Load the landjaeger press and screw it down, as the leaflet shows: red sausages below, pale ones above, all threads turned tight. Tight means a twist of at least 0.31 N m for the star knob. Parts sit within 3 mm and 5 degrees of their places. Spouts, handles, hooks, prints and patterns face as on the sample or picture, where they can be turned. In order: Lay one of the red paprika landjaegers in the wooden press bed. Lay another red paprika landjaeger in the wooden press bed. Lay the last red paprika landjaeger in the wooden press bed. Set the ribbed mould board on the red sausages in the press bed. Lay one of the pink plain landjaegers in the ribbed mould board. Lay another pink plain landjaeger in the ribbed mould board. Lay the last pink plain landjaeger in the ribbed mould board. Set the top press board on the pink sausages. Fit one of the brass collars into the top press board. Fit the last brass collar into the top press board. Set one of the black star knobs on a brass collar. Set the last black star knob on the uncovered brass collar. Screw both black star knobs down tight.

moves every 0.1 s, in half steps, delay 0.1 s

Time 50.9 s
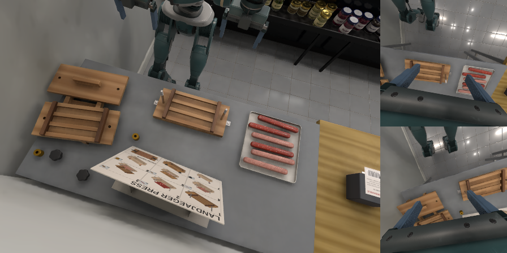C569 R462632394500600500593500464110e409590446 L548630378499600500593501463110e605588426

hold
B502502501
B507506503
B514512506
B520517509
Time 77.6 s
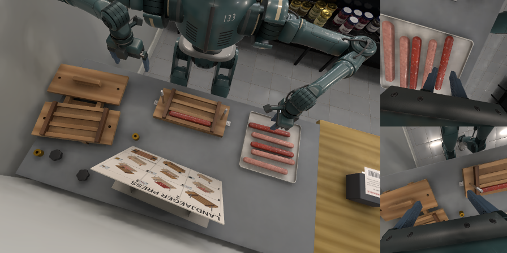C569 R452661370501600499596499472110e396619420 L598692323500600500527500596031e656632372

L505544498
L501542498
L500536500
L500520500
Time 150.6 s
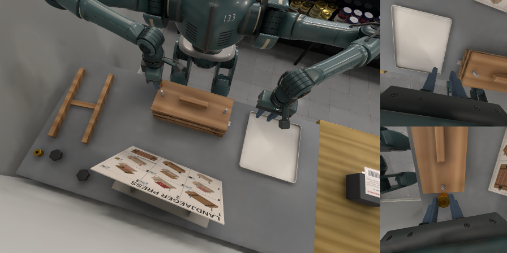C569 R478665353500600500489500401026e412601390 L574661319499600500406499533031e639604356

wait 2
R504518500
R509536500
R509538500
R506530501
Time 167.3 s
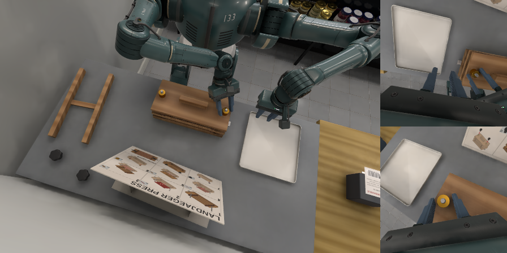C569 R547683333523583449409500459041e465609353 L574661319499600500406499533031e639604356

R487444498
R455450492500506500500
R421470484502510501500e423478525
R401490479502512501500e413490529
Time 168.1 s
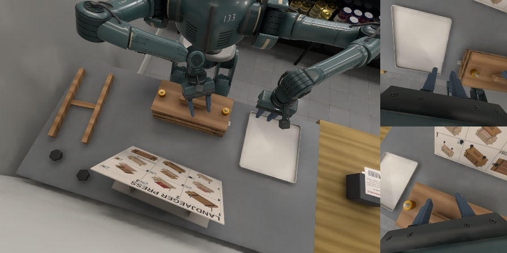C569 R517674326516584448404500471056e439604363 L574661319499600500406499533031e639604356

R393510478502514501500e424512552
R395508478502512501500
R393508478502512501500
R392510479500514500500
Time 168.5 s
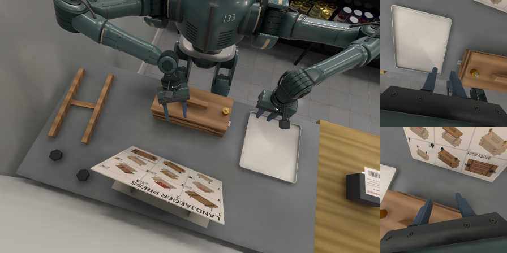C569 R493676322511584447402500480056e421607375 L574661319499600500406499533031e639604356

R395508478499514502500e447518559
R395508478501514503500e457512557
R395508478500512500500e462518557
R393508478500512500500e464522556
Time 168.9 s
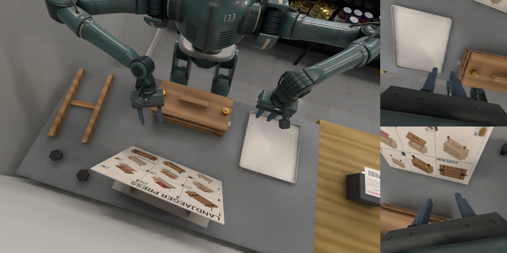C569 R469678317505585447400500490056e409612388 L574661319499600500406499533031e639604356

R392508479499514502500e471520551
R395508478499514502500e477520544
R395508478500512500500e482518538
R395510478500512500500
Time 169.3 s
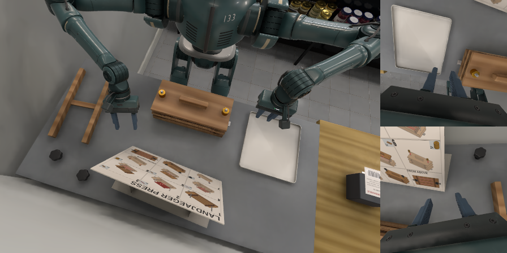C569 R445680312500584446400499500056e402616399 L574661319499600500406499533031e639604356

R393508478499514502500
R395508478499514502500
R395506478497514501500
R392506479497514501500e497510507
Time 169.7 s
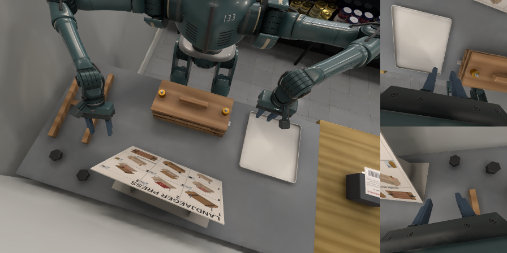C569 R422682307494584446400499510056e399620406 L574661319499600500406499533031e639604356

R394508480498512499500e499504502
R395508478497512501500
R395508478497514501500
R399508480497512501500
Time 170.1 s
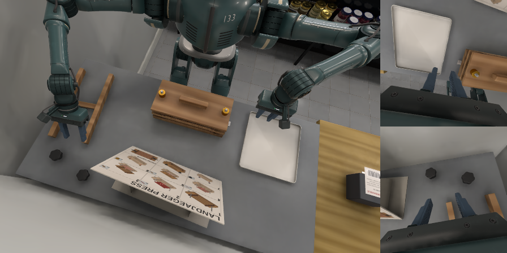C569 R398684302488583446402499520056e398622406 L574661319499600500406499533031e639605356

R405508481499510502500
R424506483499510502500
R443504488497508501500
R469500494
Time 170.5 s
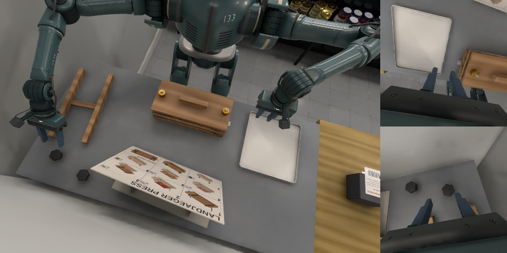C569 R379685298484583446404499527056e399625402 L574661319499600500406499533031e639604356

R489500499
hold
hold
hold
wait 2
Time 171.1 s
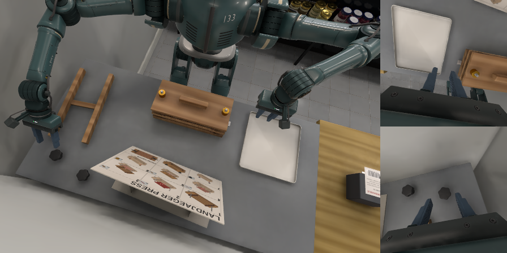C569 R376685298483582446404499528056e399626401 L574661319499600500406499533031e639604356

R500526496
R497550492
R497556488
R497550483e511512468
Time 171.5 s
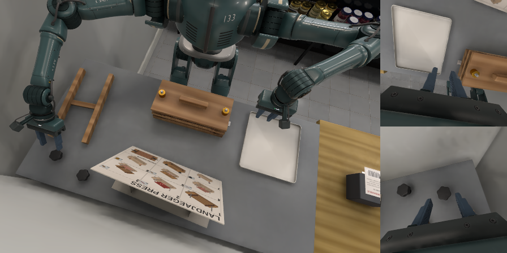C569 R376692297483582446404499528056e400628399 L574661319499600500406499533031e639604356

R494546480e515512465
R492542479e514522467
R492538479e513528468
R493532481
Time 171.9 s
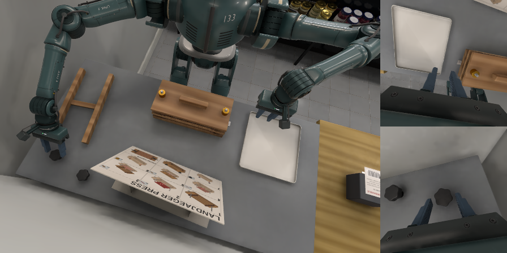C569 R375702292484582446404499528056e403631392 L574661319499600500406499533031e639604356

R496518489
R500504496500502500500
hold
hold
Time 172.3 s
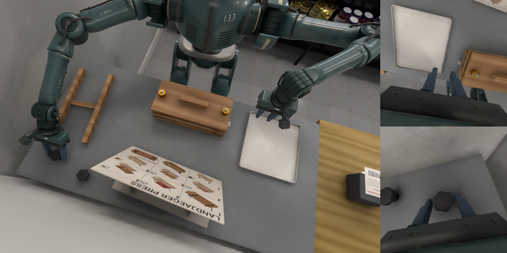C569 R374706290483582446404499528056e405635388 L574661319499600500406499533031e639604356

hold
R500500500500500500460
R499500502500500500460
R500500500500500500460
R500500500500500500460
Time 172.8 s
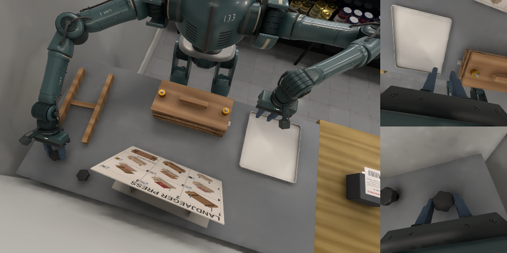C569 R374706290483582446404499529046e405635388 L574661319499600500406499533031e639604356

R500500500500500500490
R500500500500500500490
R500500500500500500490
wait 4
R500470500
R505442503
R527428513502504501500
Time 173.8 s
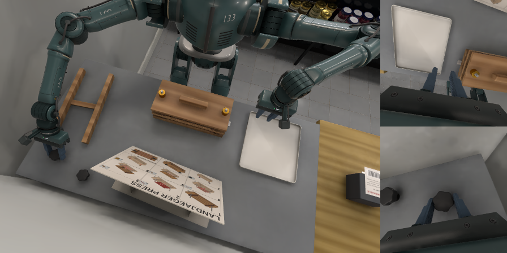C569 R374703290483582446404499529045e404634389 L574661319499600500406499533031e639604356

R552430525503510499500
R573444537503512499500
R584460542503514499500e485476546
R588468547504516497500
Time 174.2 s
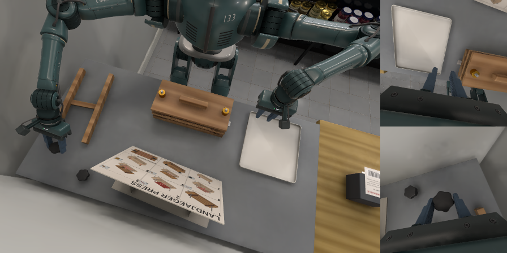C569 R384689295480583448406499534045e401623397 L574661319499600500406499533031e639604356

R590470548504516497500
R589472550503514499500
R589476551503514499500
R589480551503516499500
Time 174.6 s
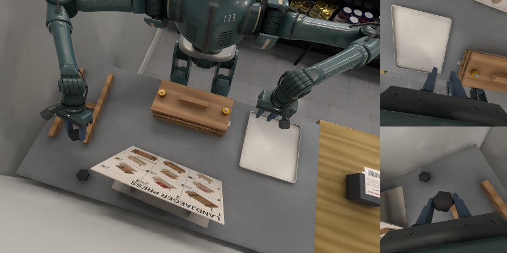C569 R406681307474584452411499546045e399620405 L574661319499600500406499533031e639604356

R590480552503516499500
R589480554501516498500e505482494
R589482556501516498500e510478485
R590486557503516499500e516474472
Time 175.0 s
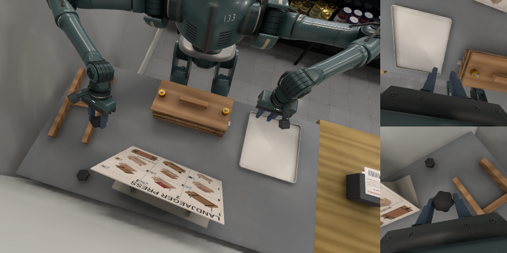C569 R423677317470584455417500555045e400617405 L574661319499600500406499533031e639604356

R589486556502516501500e519470465
R589484556502514501500e528468456
R589484554502514501500e535466446
R589486556502516501500e543464438
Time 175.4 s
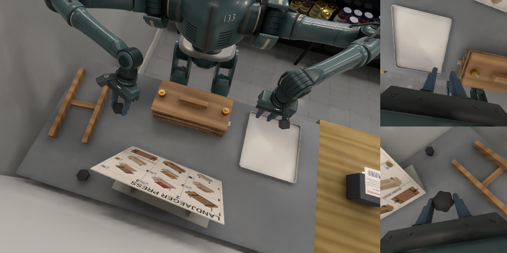C569 R445672331464584459425499566045e406609395 L574661319499600500406499533031e639604356

R590484557500516500500e555456436
R589484554500516500500e566448436
R589484554502516501500e578446435
R589484556502516501500
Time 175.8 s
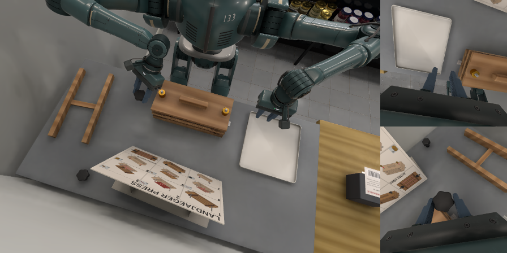C569 R462669342459583463432500573045e416601384 L574661319499600500406499533031e639604356

R587484555500514500500
R582486551500514500500
R572492544502512501500
R553506532502510501500
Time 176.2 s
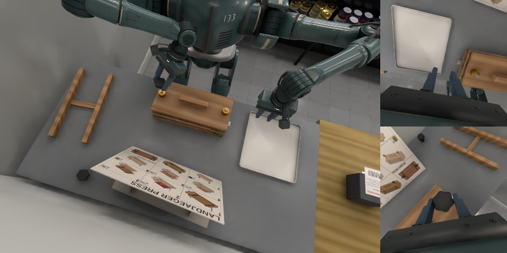C569 R481666354455583467441500581045e435592372 L574661319499600500406499533031e639604356

R533516520
R515514510501502498500
hold
hold
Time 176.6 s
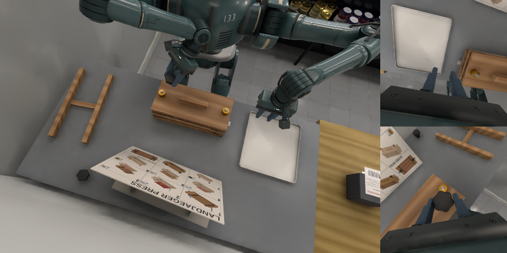C569 R489668359453583469445499583045e446591367 L574661319499600500406499533031e639604356

hold
hold
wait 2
R480506486
R460512472
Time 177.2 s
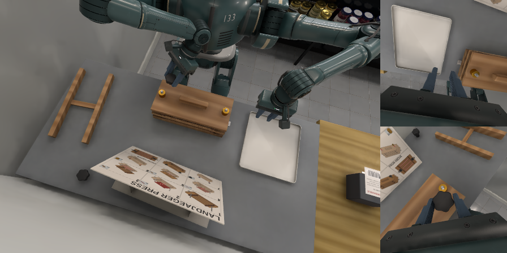C569 R489668359453583470445499583045e446591367 L574661319499600500406499533031e639604356

R457514470
R464516474
R478518485
R492520494
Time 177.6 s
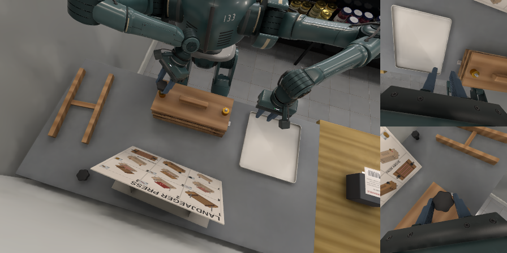C569 R480671353453583470445499583045e437595369 L574661319499600500406499533031e639604356

R498520499
R502516501e510502494
R502510501
hold
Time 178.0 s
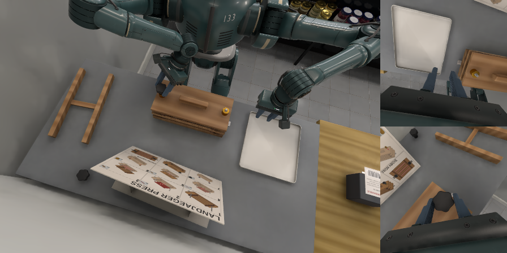C569 R479675352453583469445499583045e437597368 L574661319499600500406499533031e639604356

hold
hold
hold
R500500500500500500500
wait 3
R500500500500500500511
hold
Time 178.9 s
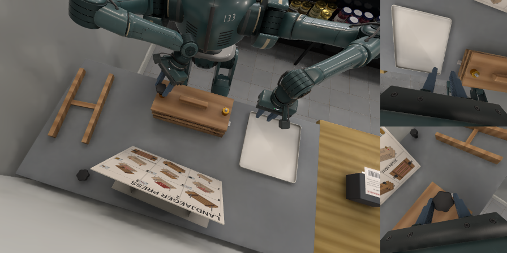C569 R479675352453583469445499583046e437597368 L574661319499600500406499533031e639604356

hold
hold
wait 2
R499474497
R495450491500498500500
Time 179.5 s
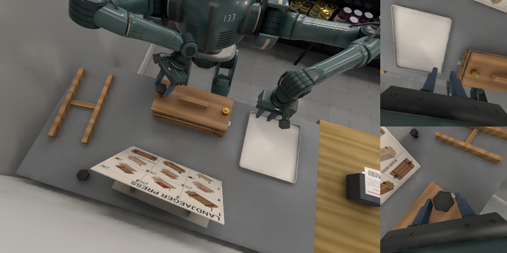C569 R479675352453583469445499583056e437597368 L574661319499600500406499533031e639604356

R476452471501492498500
R454468447501486498500
R440488431503482499500
R436504425503482499500e439526539
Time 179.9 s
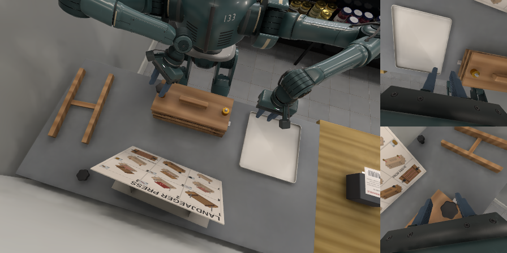C569 R474666346456583467440499580056e428595376 L574661319499600500406499533031e639604356

R434512424501480498500e447530537
R434514424501480498500e452532535
R433516426500480500500e462532528
R435516427498480499500e468530525
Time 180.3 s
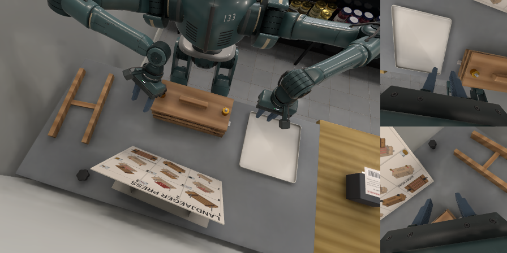C569 R459668329462585463429499570056e416602384 L574661319499600500406499533031e639604356

R433516428498480499500e472528522
R433518428498480499500e480528515
R434520429498480499500e484526510
R435518427497480501500
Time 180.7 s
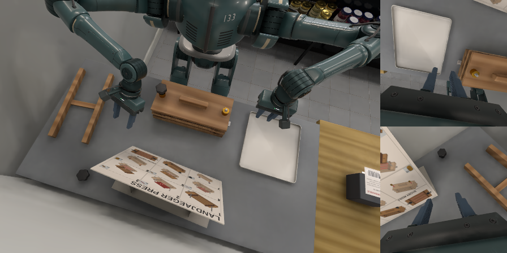C569 R442672311469585457418499558056e409609389 L574661319499600500406499533031e639604356

R433520428497480501500
R432522430498480499500
R430524433497480501500
R431526436497480501500
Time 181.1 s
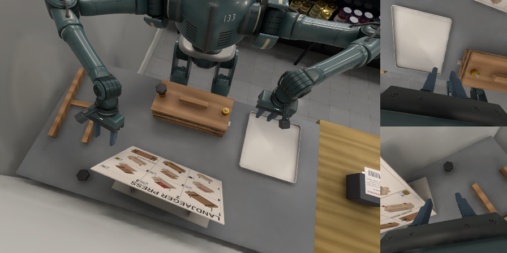C569 R429676297475584453411499546056e407614389 L574661319499600500406499533031e639604356

R432530443497480501500
R434532448495482502500e503526484
R446528461495486502500e505518485
R464520474497490501500
